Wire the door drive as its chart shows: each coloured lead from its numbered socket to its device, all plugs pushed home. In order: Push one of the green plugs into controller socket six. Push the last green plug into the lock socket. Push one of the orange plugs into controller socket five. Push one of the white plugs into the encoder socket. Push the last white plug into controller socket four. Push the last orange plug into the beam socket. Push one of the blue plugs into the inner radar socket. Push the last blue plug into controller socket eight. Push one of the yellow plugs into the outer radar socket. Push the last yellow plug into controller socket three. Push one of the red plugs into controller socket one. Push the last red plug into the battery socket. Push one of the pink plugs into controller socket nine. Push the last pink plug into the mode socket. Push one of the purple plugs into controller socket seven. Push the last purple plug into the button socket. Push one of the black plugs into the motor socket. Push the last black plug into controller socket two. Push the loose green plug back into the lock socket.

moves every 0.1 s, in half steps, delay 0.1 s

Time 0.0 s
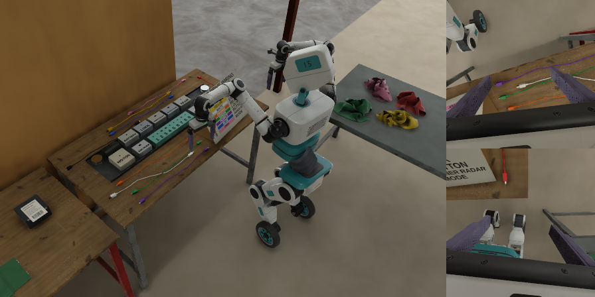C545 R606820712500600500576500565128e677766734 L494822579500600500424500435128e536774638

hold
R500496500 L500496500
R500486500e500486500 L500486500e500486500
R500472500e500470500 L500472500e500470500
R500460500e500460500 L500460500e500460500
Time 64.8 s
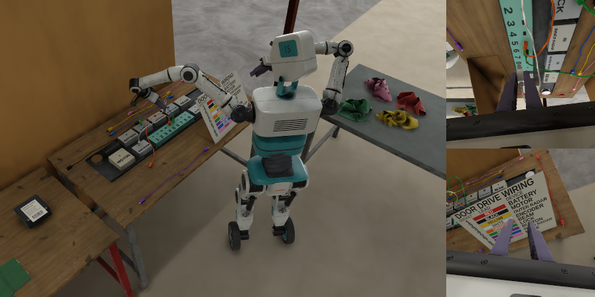C545 R564782682445577532580537547031e676728667 L437824647545578544423508564014e475741612

L492596500528498499500e454562450
L496594499514498499500e466560472
L498586498e475552488
L500568500
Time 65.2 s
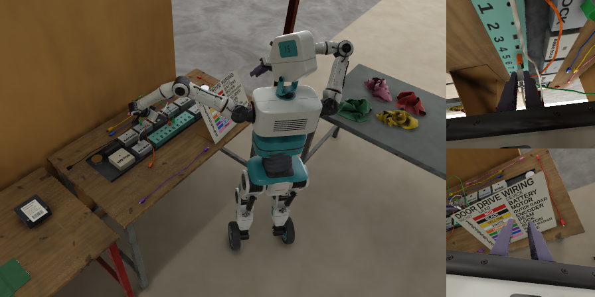C545 R564782682445578532580537547031e676728667 L436844647545570555423500564014e467754605

L498548500
L500526498
hold
hold
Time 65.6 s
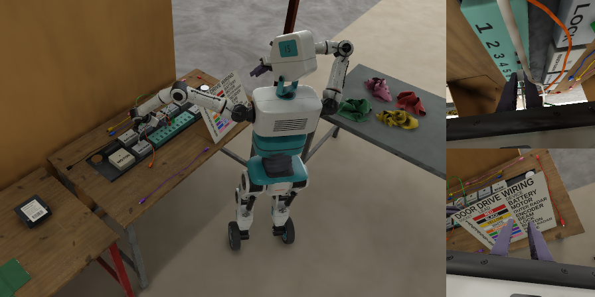C545 R564782682445578532580537547031e676727667 L436851647545571555422500563014e465758604

hold
L500506500
L500512500
L502514500
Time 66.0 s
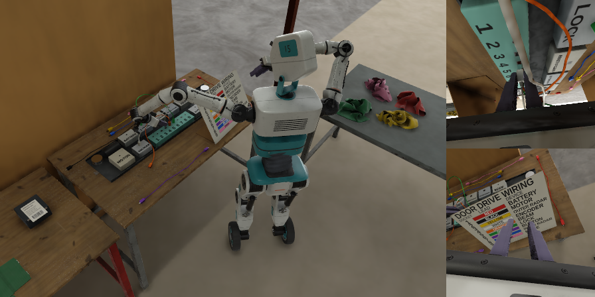C545 R564782682445578532580537547031e676727667 L436852647545571555423500563014e465759604

L500514502
L500516500
L500516500
L500512498
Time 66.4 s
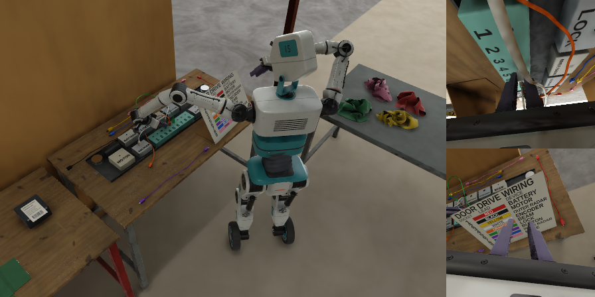C545 R564782682445578532580537547031e676727667 L436854647545570555423500563014e465761604

hold
hold
L500516498
L500526500
L500528500
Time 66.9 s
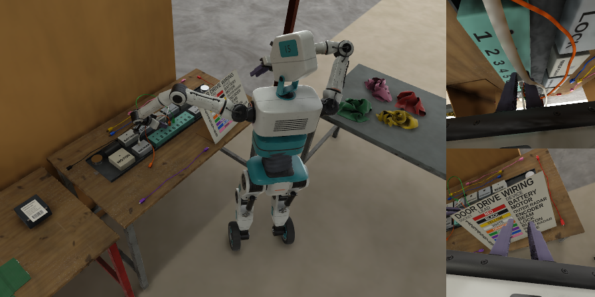C545 R564782682445577532580537547031e676727667 L436856647545570555423500563014e464763604

L500520500
L500514500
L500506498
L500504500
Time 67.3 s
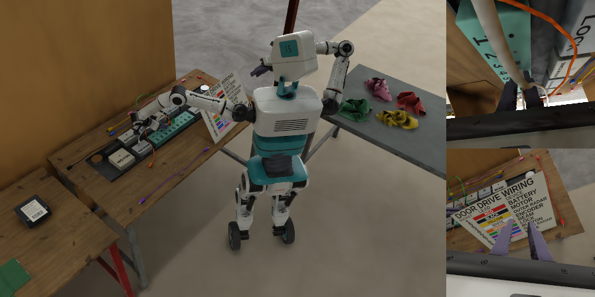C545 R564782682445577532580537547031e676728667 L436856647545570555423500563014e464763603

L500504500
hold
hold
L500504500498500500510
L500504500498500500508
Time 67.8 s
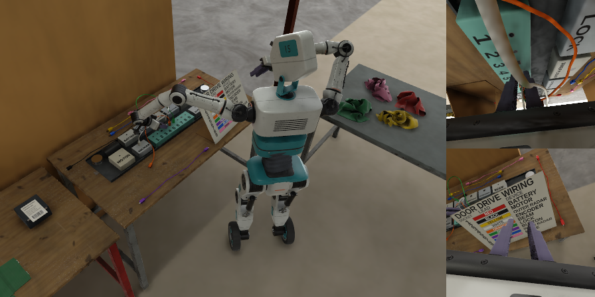C545 R564782682445578532580537547031e676727667 L436856647545570555423500563014e464762604

hold
hold
hold
hold
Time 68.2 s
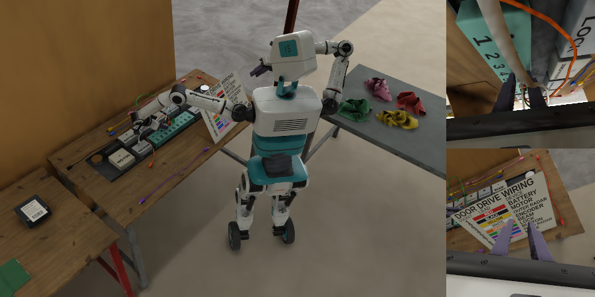C545 R564782682445578532580537547031e676727667 L436857647545571554423500563022e464762604

hold
L487480484
L474456468500500500509
L461436455
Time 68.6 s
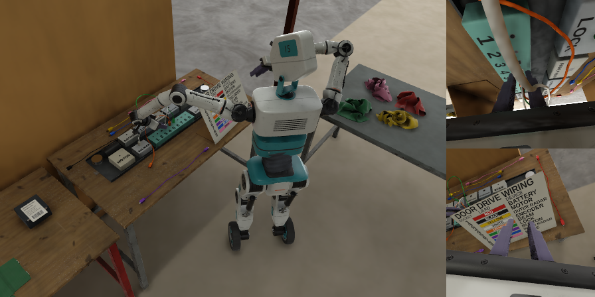C545 R564782682445578532580537547031e676727667 L433852644545571554422500563022e464761603

L457430447499502504500
L469444457490502520500
L486460472479504539500e546394538
L498470480473504550500
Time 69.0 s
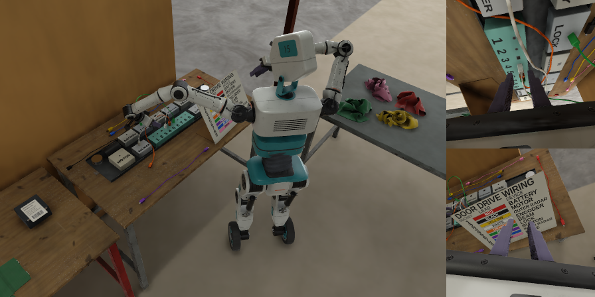C545 R564782682445578532580537547031e676728667 L426840635534581548424493565031e469749606

L502474479469504553500
L506474478467504551500
L513466483466506547500
L531450492468508533500
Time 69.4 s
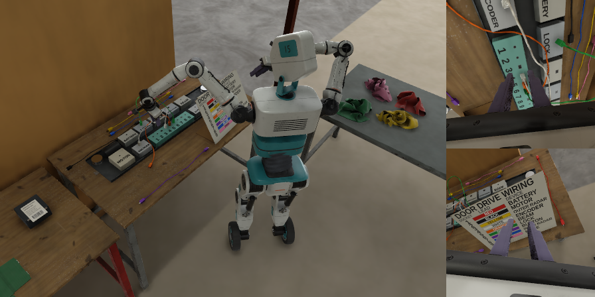C545 R564782682446578532580537547031e676728667 L428833631499596527431480570031e490726620

L547434503472512514500
L556430514479516486500
L561432523485516462500e510506522
L567444528486516448500e476520511
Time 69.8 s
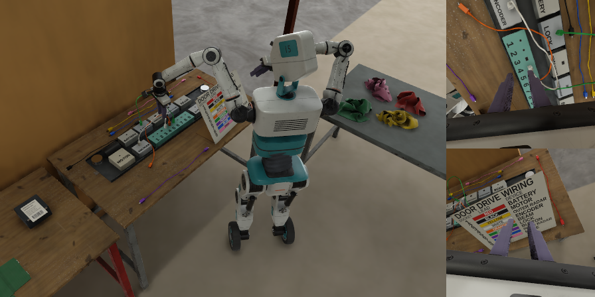C545 R564782682445578532580537547031e676728667 L439818633506599510439496579031e504722630

L573454531487518443500e461530510
L588476532494520450500e474520505
L599498530507524460500e497502496
L594516523522524475500e510482480
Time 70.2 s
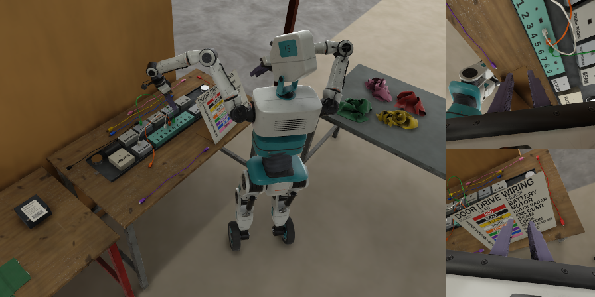C545 R564782682445578532580537547031e676728667 L458813640541591502455518588031e500725631

L574524516532522488500
L549526509529516494500
L528522507522508496500
L513512504512504498500
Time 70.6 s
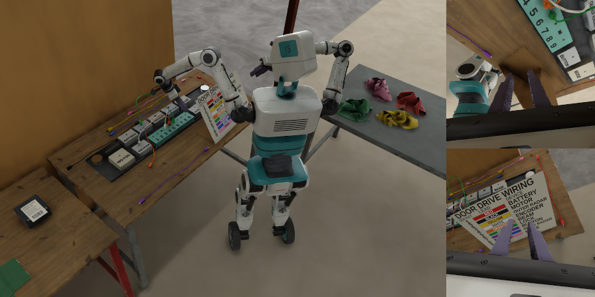C545 R564782682445578532580537547031e676728667 L470818643547587515467501594031e502720625

hold
L500500500
hold
hold
B500500506
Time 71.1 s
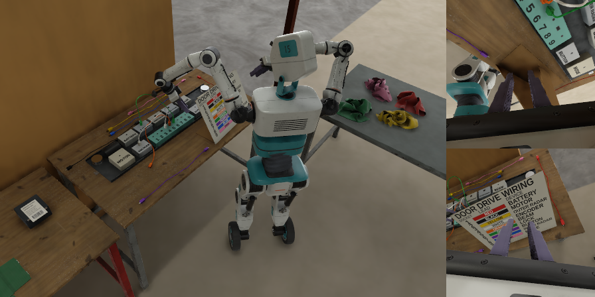C545 R564782682445578532580537547031e676728667 L470819643547587516468500595031e501720624

B500500518
B500500531
R498500498 L497500496 B500500542
R498500498 B500500552
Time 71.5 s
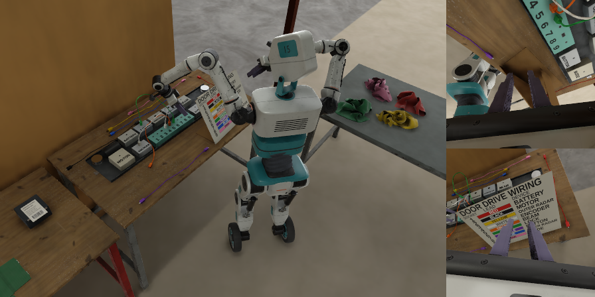C545 R556782678443578527576537554031e669728673 L466819631546587520460500592031e499720616

L500500498 B500500561
L500500498500498500500 B500500567
B500500572
B500500575
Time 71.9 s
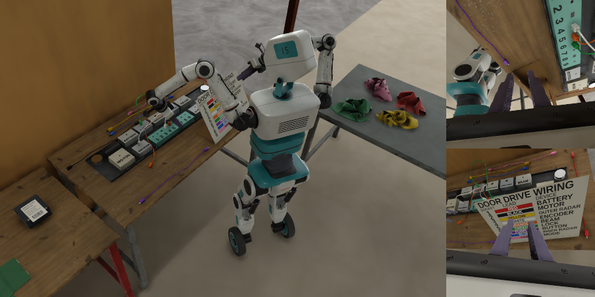C545 R540782668439578515563537568031e651728685 L461818603540587529441500581031e496720594

B500500575
B500500572
R500500500 B500500568
B500500563
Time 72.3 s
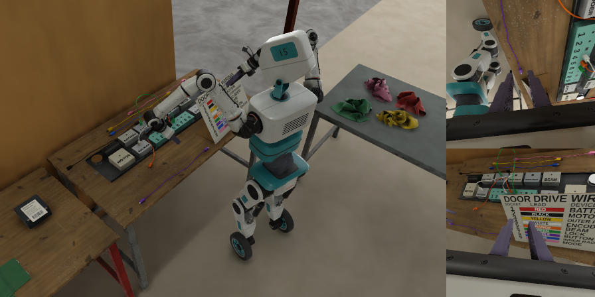C545 R524782652437578501547537580031e629728694 L462818572533587538425500566031e498720571

B500500555
B500500545
L500500502 B500500533
B500500521
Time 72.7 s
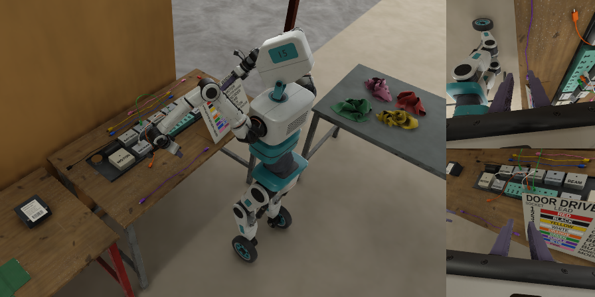C545 R516782641437578492535537586031e614728697 L466819552527587542416500555031e502720557

B501500509
R502500502 L499500504 B508500502
B523500500
R497502505 B538500500
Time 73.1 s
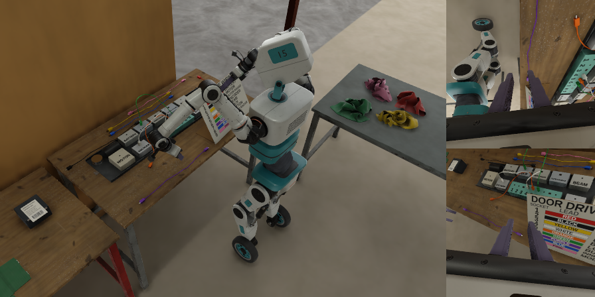C545 R514781642437577491533537587031e609728700 L464818553526587543415499553031e500720558

B548500501
L496502501500502498500 B549500501
L502500498 B543500501
B530500500
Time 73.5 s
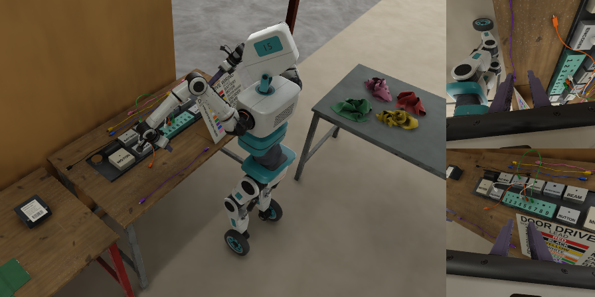C545 R497782656438578491533537587031e594728714 L448819567527586542416500554031e484720572

B513500500
L504498497 B501500496
B497500488
B498500477
